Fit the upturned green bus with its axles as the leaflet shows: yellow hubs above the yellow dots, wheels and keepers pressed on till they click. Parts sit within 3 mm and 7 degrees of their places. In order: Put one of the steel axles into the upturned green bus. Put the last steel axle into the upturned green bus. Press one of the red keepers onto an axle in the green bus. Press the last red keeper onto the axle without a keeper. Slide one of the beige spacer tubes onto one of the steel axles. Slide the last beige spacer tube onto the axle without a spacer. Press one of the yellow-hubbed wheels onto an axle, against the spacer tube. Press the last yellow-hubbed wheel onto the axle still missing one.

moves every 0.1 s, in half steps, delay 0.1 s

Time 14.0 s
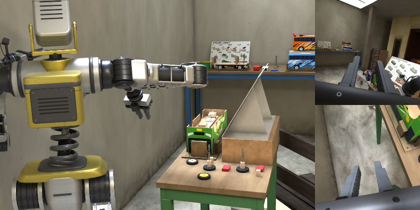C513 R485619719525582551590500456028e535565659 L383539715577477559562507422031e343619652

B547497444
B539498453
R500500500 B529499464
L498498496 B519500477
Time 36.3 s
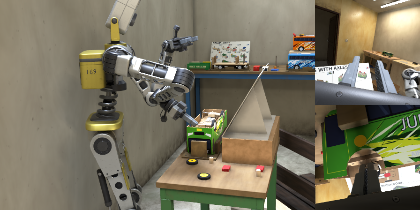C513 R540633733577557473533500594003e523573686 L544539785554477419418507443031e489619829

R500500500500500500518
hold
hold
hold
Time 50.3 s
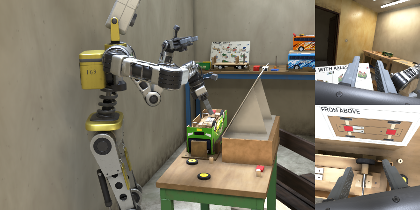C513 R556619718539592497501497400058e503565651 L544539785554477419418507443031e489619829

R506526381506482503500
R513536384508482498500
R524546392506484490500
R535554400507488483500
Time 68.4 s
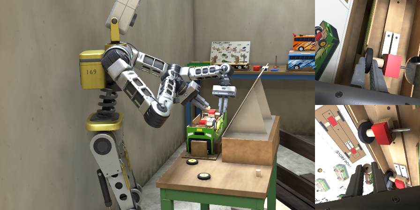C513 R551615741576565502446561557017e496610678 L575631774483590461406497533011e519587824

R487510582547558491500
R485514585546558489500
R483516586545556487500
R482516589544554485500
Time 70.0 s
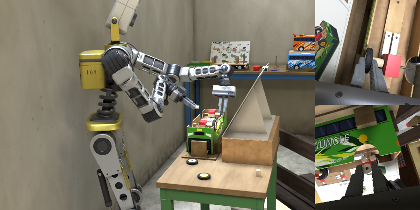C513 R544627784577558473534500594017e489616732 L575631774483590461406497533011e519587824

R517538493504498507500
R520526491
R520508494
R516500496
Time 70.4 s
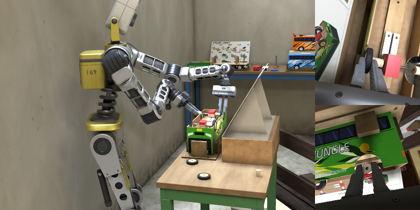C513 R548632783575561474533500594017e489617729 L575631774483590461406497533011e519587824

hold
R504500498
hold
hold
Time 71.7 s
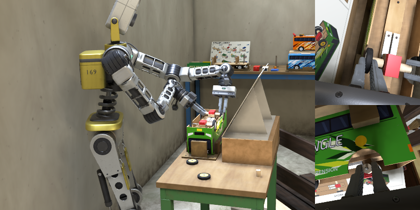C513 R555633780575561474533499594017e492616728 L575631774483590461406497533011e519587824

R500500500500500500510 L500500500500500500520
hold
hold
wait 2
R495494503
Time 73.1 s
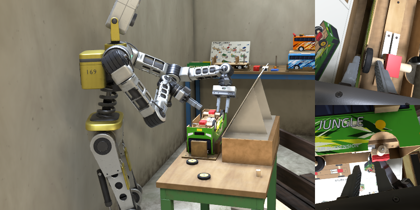C513 R550621767581555481513515598027e491620713 L575631774483590461406497533031e519587824

R511474390458462498500e484508381
R513478389455462497500e500484366
R517482389453462498500e503464358
R517488389452464499500e494448358
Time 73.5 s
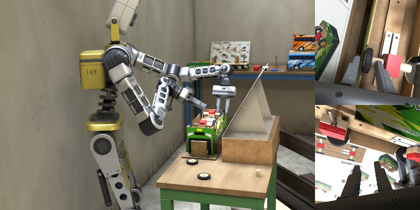C513 R553616742587549488485547587027e489617684 L575631774483590461406497533031e519587824

R517494389450466500500e481432360
R518498390449466502500e472418368
R520504389447468503500e465408380
R521510391446468504500
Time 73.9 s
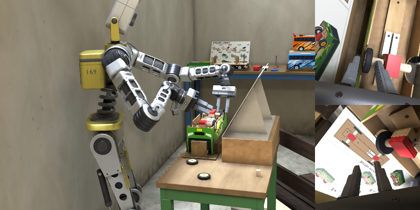C513 R557616718589546493465575556027e484599654 L575631774483590461406497533031e519587824

R522512393444468505500
R524518392441470509500
R527522394440470512500
R529528398441470513500
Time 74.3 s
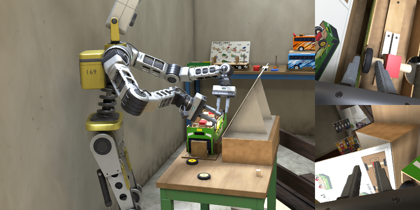C513 R563620694587549494452587508027e474580639 L575631774483590461406497533031e519587824

R531532402441470516500
R531538406438470520500
R534544411438470524500
R539550420440470532500
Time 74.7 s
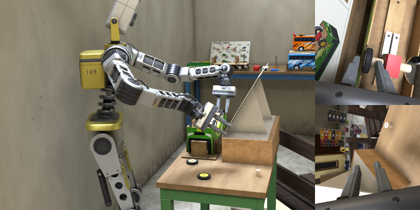C513 R570628673581557489444571458027e472573636 L575631774483590461406497533031e519587824

R543554427441470538500
R545558440446468547500
R547560452450470554500
R546556471461474555500
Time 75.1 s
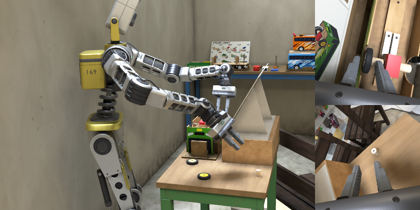C513 R580641659562576478441526423027e485576642 L575631774483590461406497533031e519587824

R541548487475480550500
R528530496487488534500
R513514500495496516500 L500498500
R504506498498500505500 L500490504
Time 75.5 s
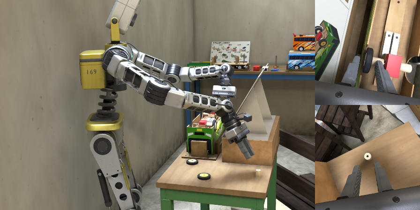C513 R587648658543586474446501416027e497578650 L575631774483590461406497533031e519587824

L502482508
L507470512e504490500
L507460512
L499468494499498498500
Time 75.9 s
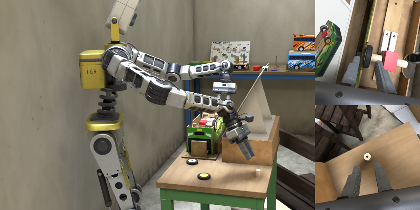C513 R587648657542587473446500416027e499578652 L576624776483590461406497533031e519585825

L489478467496496497500
L477484433495496496500
L469482408494496492500
L466484398493494490500
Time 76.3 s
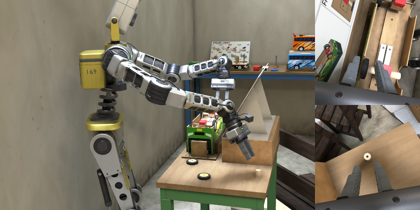C513 R587648658542587473446500416027e499578652 L573620765487590458405501530031e519587823

L465486396494494492500e491522457
L463494397498500496500e492512443
L463502402502504499500
L470510423506506503500
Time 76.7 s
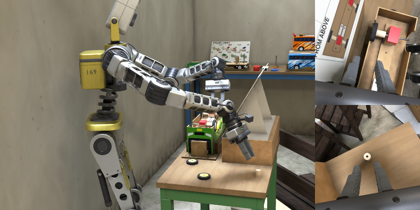C513 R587648658542587473446500416027e499578651 L565618742492589455404505529031e517591814

L479514448509508509500
L488512470
L494508485504502503500
hold
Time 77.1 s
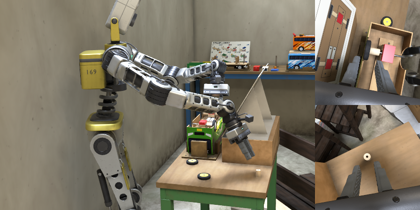C513 R587648657542587473446500416027e499578652 L561621732486591461405500533031e517587802

hold
hold
hold
R509520495500498500507 L500514491499498503500
R518540488 L499528482500498504500
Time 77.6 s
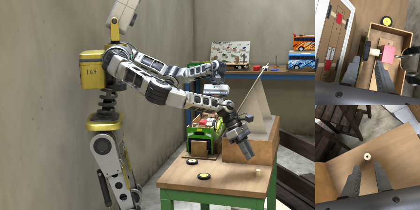C513 R587648657542587473446500416027e499578652 L561621732486591461406499533031e517587802

R525556482 L495538478500498504500
R529556482 L494540480500498504500
R520540487 L495530487
R510522493 L498514492
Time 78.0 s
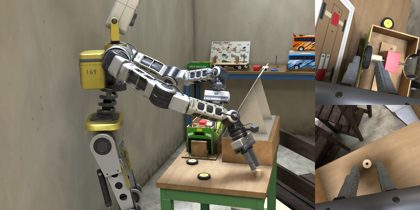C513 R593660654542587474446500416034e504585660 L560630727483590461405496531031e516587797

hold
hold
R502500499 L500500500
R502500499
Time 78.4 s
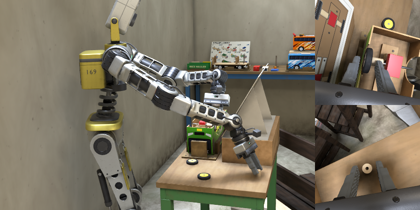C513 R593662653542587473446500416034e505585661 L559631727483590460405496531031e516587797

hold
hold
hold
R500500500500500500466 L500500500500500500469
hold
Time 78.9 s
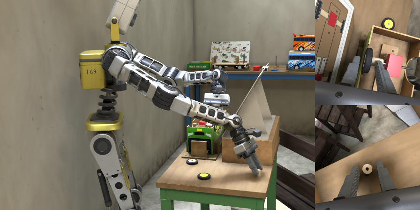C513 R594662653542587473446500416034e505585661 L559631726483590460405496531030e516587797

hold
hold
Re504490498
hold
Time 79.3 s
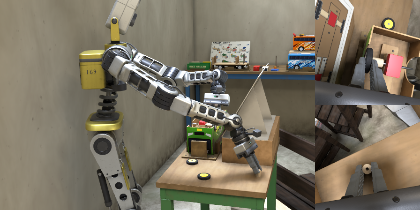C513 R594662653542587473446500416017e505585661 L559631726483590460405496531011e516587797

Re506486499
hold
R500492500
R498480501
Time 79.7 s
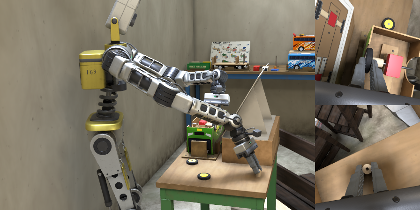C513 R594662653542587473446500416017e506582661 L559631726483590460405496531011e516587797

R491468505501504490500
R481462510506508477500
R467452518514518463500 L498500501
R458440527525528450500
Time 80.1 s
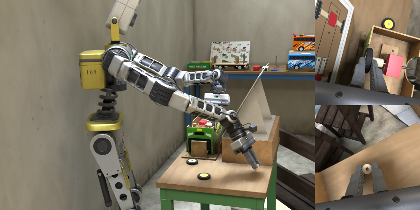C513 R590654655551582474443510418017e497579650 L559631726483590460405496531011e516587797

R454436536536534444500 L496500500499502498500
R454438541545538444500 L495498498499504498500
R456442544551538447500
R457444546556536452500
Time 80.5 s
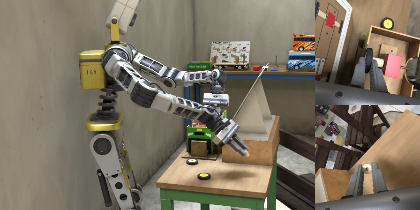C513 R581642662572565477437549440017e484578642 L559630726483590460405497532011e515588797

R455448551560536456500 L500500500
R455454556565536460500
R454460559567534464500
R454464561569532468500
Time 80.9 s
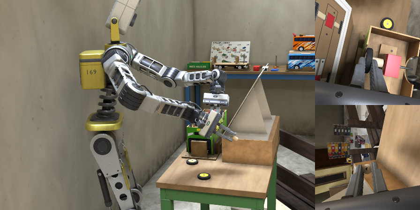C513 R570629675587546481453588495017e472579638 L559630726483590460406497533011e515588797

R452468567569530472500e492522506
R450474572568530475500e500532513
R448478576568530479500
R447482579567530482500
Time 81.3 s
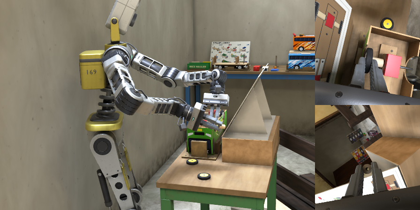C513 R558622690591537482476583550017e471586641 L559630726483590460406497533011e515588797

R446488581565530486500
R445494584562530489500
R443498588557532492500
R442504590555532493500
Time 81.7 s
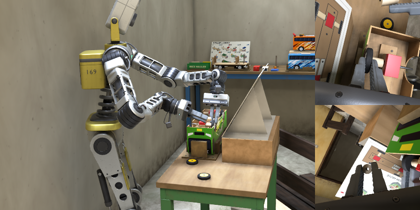C513 R548620706591537480497554584017e472600650 L559630726483590460406497533011e515588797

R440508591553530497500e493588610
R438512592549530499500e479580621
R445514584541528501500
R456516571530524502500
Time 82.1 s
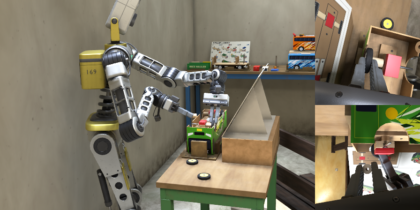C513 R534621726586544474521516597017e469621674 L559630726483590460406497533011e515588797

R474514548519514501500
R488510525510506501500e504506525
R496506509e512500505
R501502502501500502500e507498501
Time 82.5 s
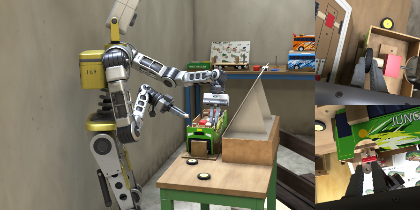C513 R527624737582550471533500594017e466627689 L559630726483590460406497533011e515588797

hold
hold
R500514500
R502528499501500502500
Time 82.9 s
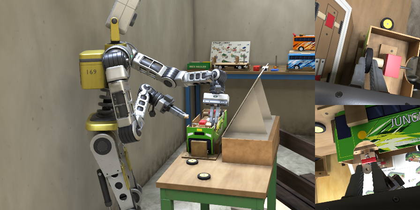C513 R527625737582550472533500594017e466627689 L559630726483590460406497533011e515588797

R509536495502498504500e478500489
R518538491503498505500e472502490
R520524491e486500494
R521508493
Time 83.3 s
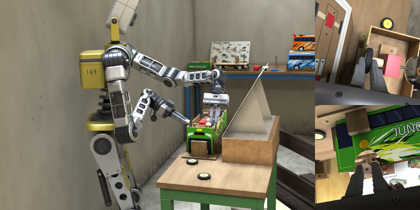C513 R529632736581553473532500595017e462627687 L559630726483590460406497533011e515588797

R516500496
R507500496
R502500499
hold
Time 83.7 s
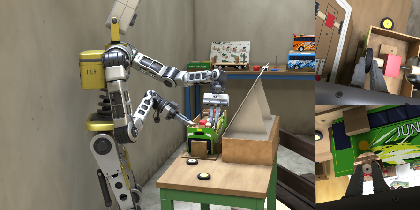C513 R533633735580553473532500595017e463626686 L559630726483590460406497533011e515588797

hold
R505500497
R512500496
R523502492
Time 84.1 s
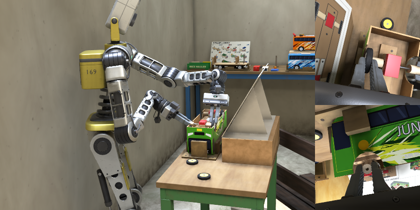C513 R534633735580553473532500595017e463626686 L559630726483590460406497533011e515588797

R531502490
R525502491
R513500495
R505500497
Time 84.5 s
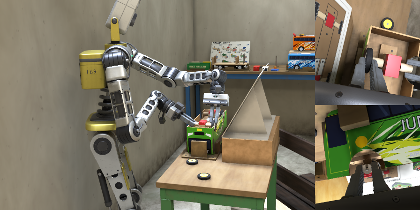C513 R539633733580553473532500595017e466626685 L559630726483590460406497533011e515588797

R502500499
hold
hold
R500500500500500500510
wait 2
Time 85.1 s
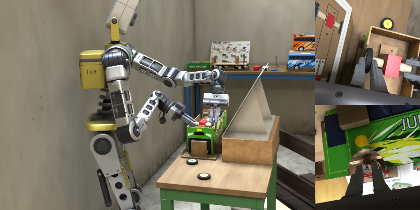C513 R539633733580553473532500595027e466626685 L559630726483590460406497533011e515588797

hold
R496498502
R488494504
R479486507
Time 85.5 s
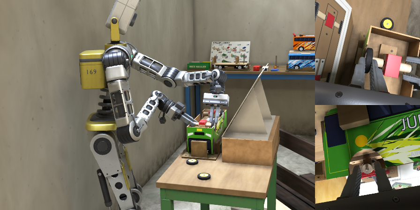C513 R539633733580553473532500595027e465626686 L559630726483590460406497533011e515588797

R470478512
R464484501495498503500e473506510
R460500481486492508500e464502488
R457514457469484514500e463490456
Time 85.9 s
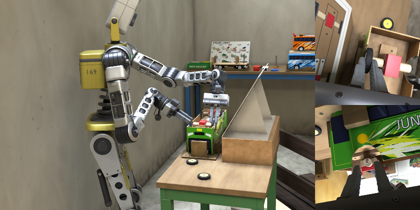C513 R532629733580554473530503595027e460627686 L559630726483590460406497533011e515588797

R453526439451472524500e468476431
R458534430443464533500e471468420
R467536429439460539500e487462421
R479534432440456541500
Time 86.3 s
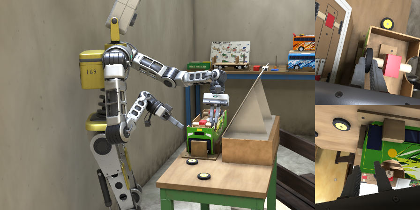C513 R522636720575559470504542591027e455620669 L559630726483590460406497533011e515588797

R491532437442452545500
R499528439444448548500
R509524441447444549500
R516522441451442549500
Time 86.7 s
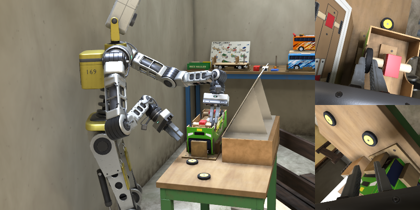C513 R521642706565569469454569556027e460607654 L559630726483590460406497533011e515588797

R519522442457440551500
R522518440461438550500
R525516437466436550500
R526514434472434549500
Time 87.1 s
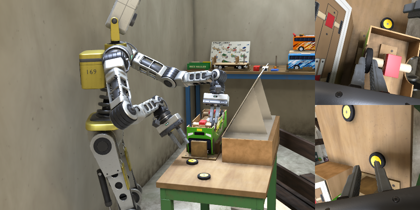C513 R526647692551581471416553503027e467591642 L559630726483590460406497533011e515588797

R526510429475432547500
R525508423481432544500
R524506419487434543500
R520504419491442539500
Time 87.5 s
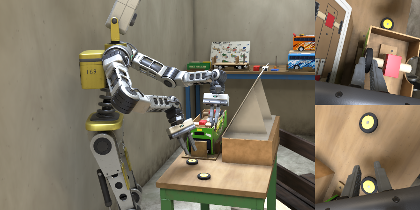C513 R532649675533592477415518451027e467576636 L559630726483590460406497533011e515588797

R513504423496452531500
R506506440498466522500
R503506467499482510500
R501504486
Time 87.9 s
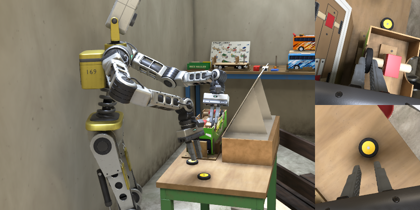C513 R534650661520597483432501427027e466571635 L559630726483590460406497533011e515588797

hold
R499500498500500500500
hold
hold
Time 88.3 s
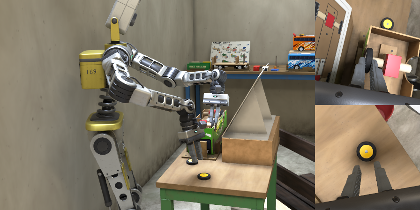C513 R535650659519597483433500426027e466570635 L559630726483590460406497533011e515588797

R506520494501500502540
R512542489501500502540
R510558490500500500527
R508564494
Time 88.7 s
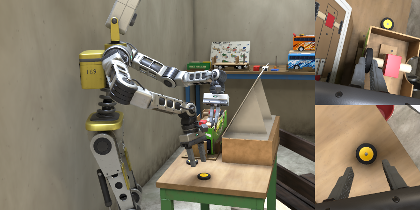C513 R536656658519597483433500426068e468575636 L559630726483590460406497533011e515588797

R504548495
R504524498
R500510500
hold
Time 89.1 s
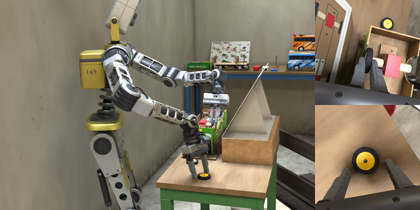C513 R537665657519597483433500426068e469579638 L559630726483590460406497533011e515588797

hold
hold
R500498500500500500476
hold
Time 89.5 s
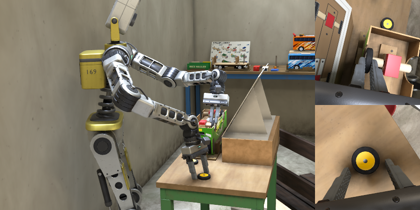C513 R537665657519597483433500426063e469579638 L559630726483590460406497533011e515588797

R500500500
hold
R500500500500500500495
hold
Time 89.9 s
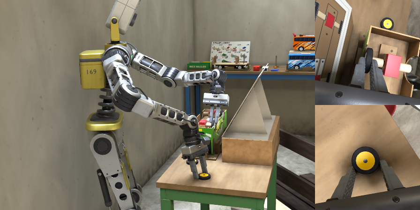C513 R537665657519597483433500426049e469579638 L559630726483590460406497533011e515588797

hold
hold
Re508490498
hold
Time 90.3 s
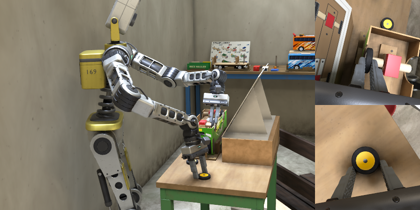C513 R537665657519597483433500426049e470578637 L559630726483590460406497533011e515588797

R500498500e508488498
R500490500
R501480502499502498500
R503468510498510492500
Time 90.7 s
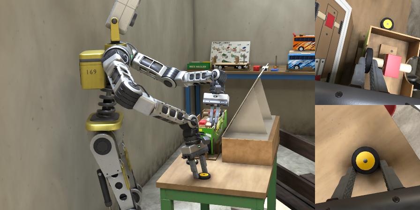C513 R537664657519597483433500426049e470576637 L559630726483590460406497533011e515588797

R508458519496522484500
R513444532498538471500
R517434543501552459500
R515430549504560452500
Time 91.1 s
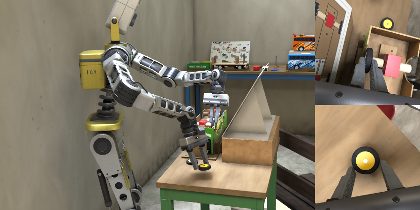C513 R539653663531592476419512442049e469574636 L559630726483590460406497533011e515588797

R514432551510562447500
R513434554516560446500
R510436556523556445500
R508440557526552443500
